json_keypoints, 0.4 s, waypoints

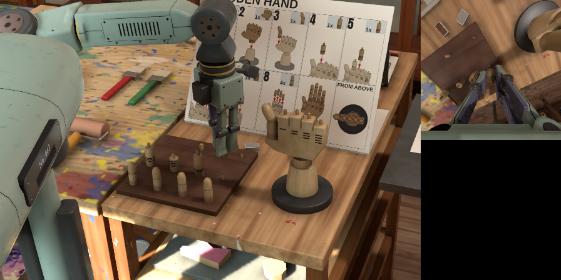R 542 -320 101, 0 0 -100, -78 -63 0, 16. Base. Camera -573 -428 799, 84 10 -53, 8 -100 -6
{"arm": {"points": [541.8, -318.9, 220.9, 556.2, -308.1, 100.9, 528.0, -330.9, 100.9]}, "base": [0.0, 0.0, 0.000]}

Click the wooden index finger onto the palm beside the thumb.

{"arm": {"points": [517.3, -356.8, 300.1, 526.5, -354.9, 180.1, 507.0, -359.1, 180.2]}, "base": [0.0, 0.1, 0.000]}
